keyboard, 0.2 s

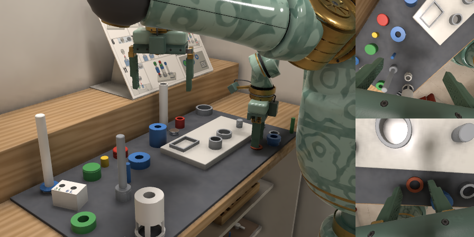R 225 446 953, 0 100 0, 38 0 92, 48. L -33 247 811, 2 100 1, 99 -2 -16, 110. Base. Camera 483, 0 38 93, 100 -1 0

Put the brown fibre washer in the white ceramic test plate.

R> d1 f8
